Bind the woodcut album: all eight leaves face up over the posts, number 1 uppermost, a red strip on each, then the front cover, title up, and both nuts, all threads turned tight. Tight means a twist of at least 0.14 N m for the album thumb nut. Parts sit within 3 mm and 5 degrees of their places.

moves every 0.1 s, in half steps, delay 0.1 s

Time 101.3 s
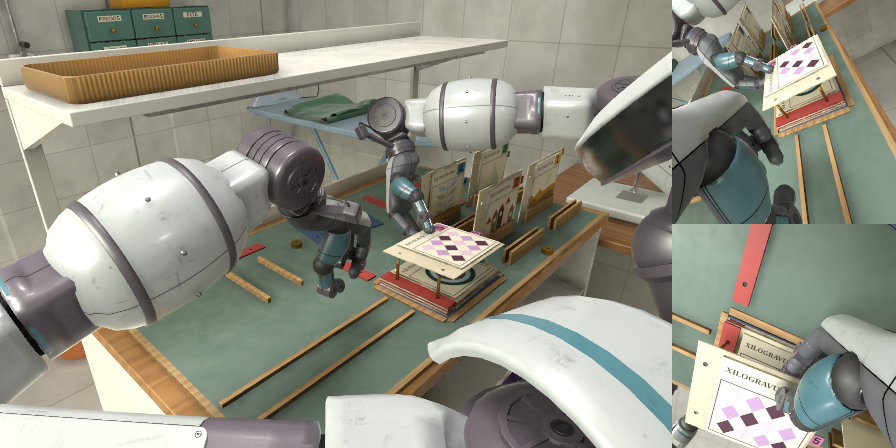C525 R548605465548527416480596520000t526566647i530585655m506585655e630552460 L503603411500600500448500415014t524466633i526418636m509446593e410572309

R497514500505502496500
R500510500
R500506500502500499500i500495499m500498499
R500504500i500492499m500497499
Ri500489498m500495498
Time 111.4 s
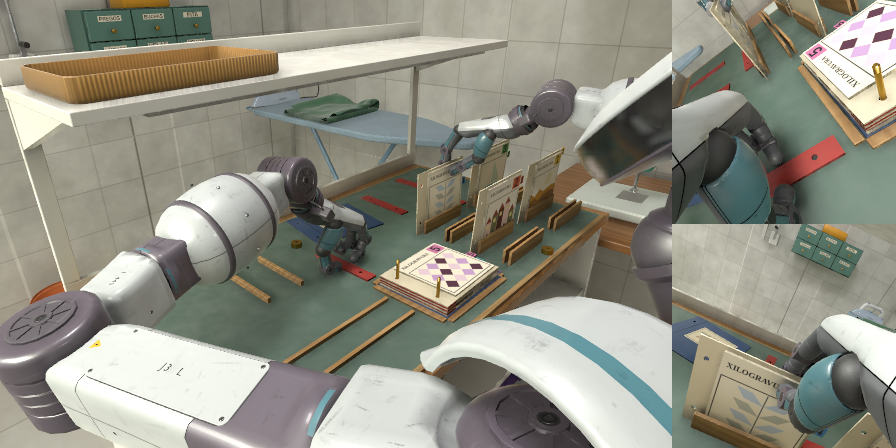C525 R573598518468595506434473571000t526569644i530586656m506586656e703564434 L505629468501600501428501431013t524465633i526418635m509446593e425588356

Lt500499500i500501500
Lt500496500i501505500
hold
Lt500496500i501505500
Lt500502500i500501500
Lt500500499i500502499m500500499
Lt500499498i500503498m500500496
hold
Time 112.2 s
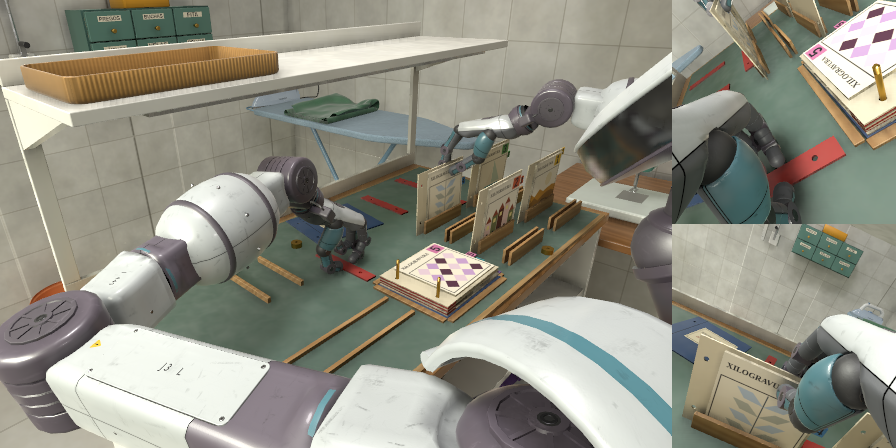C525 R573598518468595506434473571000t526569644i530586656m506586656e703564434 L505629468501600501428501431009t524463633i526422635m509446593e425588356

Lt500497499i500503499m500500496
Lm500500496
Lm500500496
L500498500m500500496
L500496500m500500496
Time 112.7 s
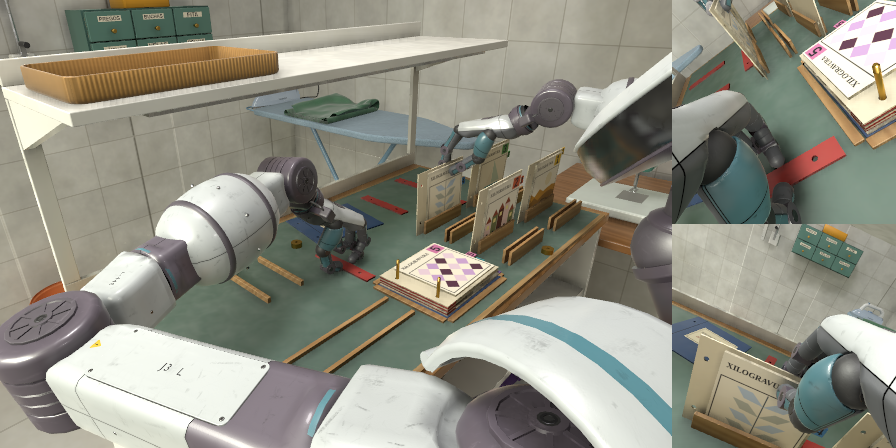C525 R573598518468595506434473571000t526569644i530586656m506586656e703564434 L505629468501600501428501431009t524464633i526423635m509446586e425588356

L500486500
L500474497i501504499m500499497
L498456486e492478491
L496446471e487470482
L499440450499500498500e481470469
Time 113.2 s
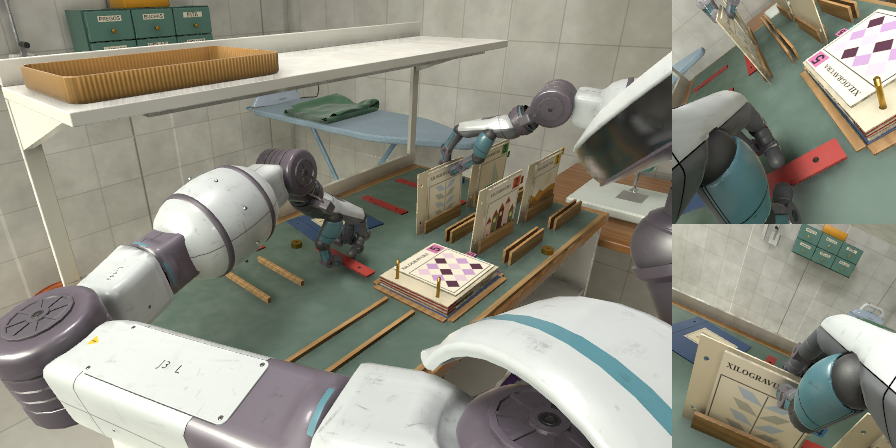C525 R573598518468595506434473571000t526569644i530586656m506586656e703564434 L504622467501600501428501431009t524464633i527423635m509445581e424584354

L505440432e477472459
L520446419e477476456
L535454419499500498500e481478460
L557466426496500498500e492482485
L575470440e501482507
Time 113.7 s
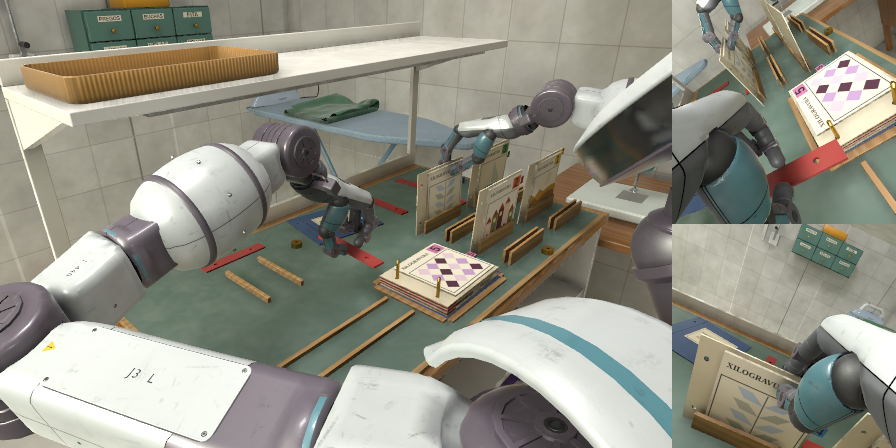C525 R573598518468595506434473571000t526569644i530586656m506586656e703564434 L508609450501600501428502431009t524464633i527423635m509445581e419579345

L590478454496502498500e510484526
Rt500503499i500494498m500497498 L594480465496502495500e519484540
Rt500502500i500493498m500496497 L588492479e522490547
Rt499503500i500492497m500495496 L574504491497500497500
Rt499505499i500489497m500493496 L552518502497500497500
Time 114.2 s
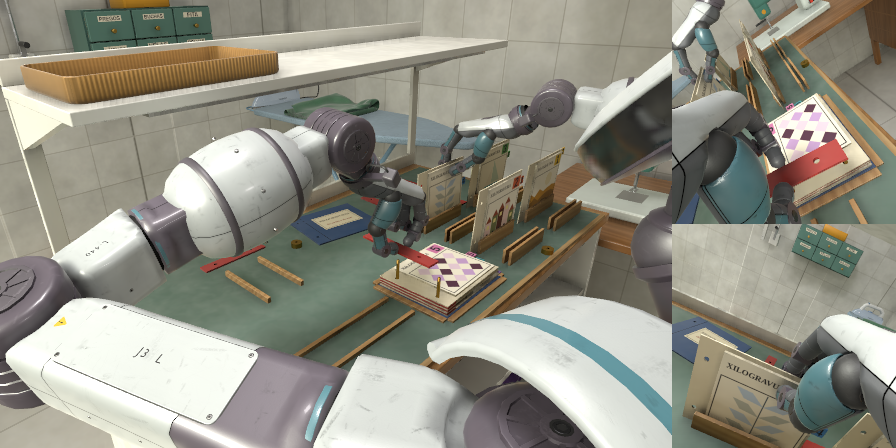C525 R573598518468595506434474571000t526567646i530587656m506586655e703564434 L532604438503600499428501431009t524464633i527423635m509445581e423575354

Rt500507497i500485496m500491495 L531526508
Rt500509496i499482495m500489496 L514526507
L503518503
hold
L500502500
